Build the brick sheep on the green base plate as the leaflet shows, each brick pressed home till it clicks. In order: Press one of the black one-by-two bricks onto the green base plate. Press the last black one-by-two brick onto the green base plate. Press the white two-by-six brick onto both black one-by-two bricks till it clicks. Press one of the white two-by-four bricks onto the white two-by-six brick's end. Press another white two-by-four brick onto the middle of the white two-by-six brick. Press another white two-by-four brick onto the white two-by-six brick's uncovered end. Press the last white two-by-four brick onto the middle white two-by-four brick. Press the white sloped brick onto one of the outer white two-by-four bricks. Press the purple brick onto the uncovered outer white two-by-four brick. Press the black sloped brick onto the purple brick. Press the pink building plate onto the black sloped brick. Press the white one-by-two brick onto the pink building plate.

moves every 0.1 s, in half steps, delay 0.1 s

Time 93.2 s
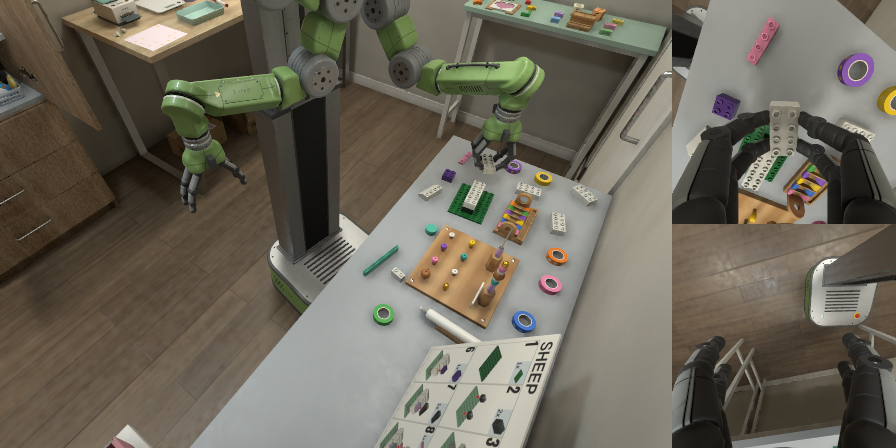C549 R423669428500600500575500567126t518426647i518574647m482574647r482426647e486613470 L607675457500600500600500502025t518520645i518480646m482479645r482520646e553630509

L483494468500428500500
L483494468500430500500
L483494468498430500500
L483494470498432500500
L485498474500440500500e501494488
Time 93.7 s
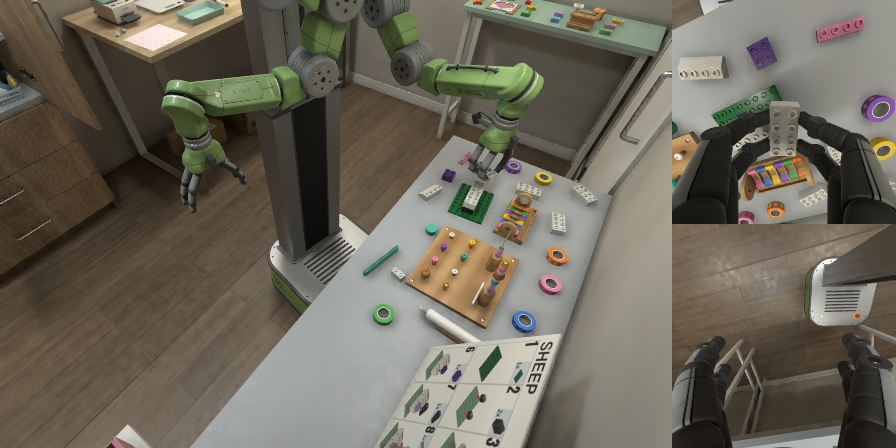C549 R423669428500600500575500567126t518426647i518574647m482574647r482426647e486613470 L603674449500600500581500559025t518520645i518480646m482479645r482520646e554627506

L486504478500450500500e501498488
L491512487500468500500e501502494
L497518494498484500500e500504498
L498512498498492500500e500504500
Le500502500
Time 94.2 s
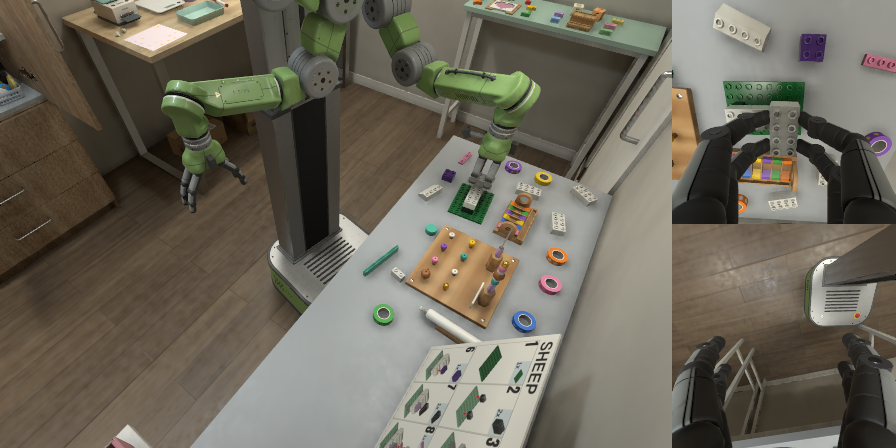C549 R423670428500600500575500567126t518426647i518574647m482574647r482426647e486613470 L601676444500600500552500586025t518520645i518480646m482479645r482520646e554626504

hold
L498500504
hold
hold
hold
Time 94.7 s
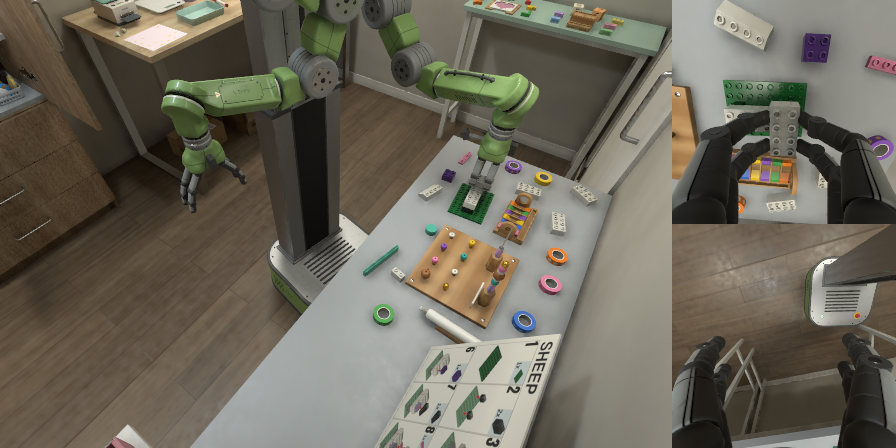C549 R423669428500600500575500567126t518426647i518574647m482574647r482426647e486613470 L600677444500600500551500586025t518520645i518480646m482479645r482520646e554627504

L500500504
L499502506
L498502504
L498502502
hold
L500500502
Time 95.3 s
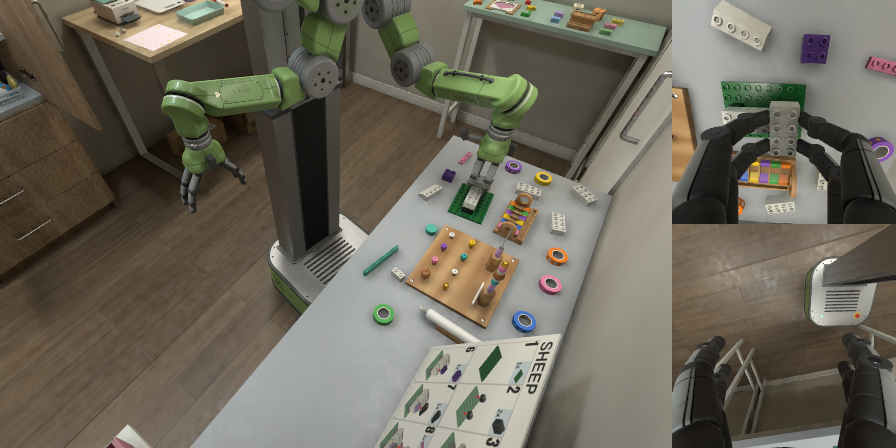C549 R423669428500600500575500567126t518426647i518574647m482574647r482426647e486613470 L600678444500600500551500586025t518520645i518480646m482479645r482520646e554627505

L500500502
L498502500
L498502500502500500500
L498504502
L498506502
L498508502
L500512502
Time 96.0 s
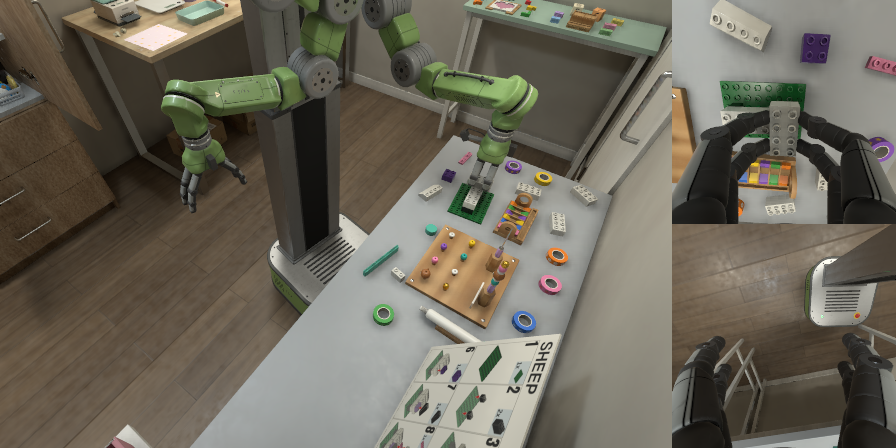C549 R422669428500600500575500567126t518426647i518574647m482574647r482426647e486613470 L600678444500600500551500586025t518520645i518480645m482479645r482520645e554627504

L500516502
L498520502500500500500
L500522502
L500524502
L500528502
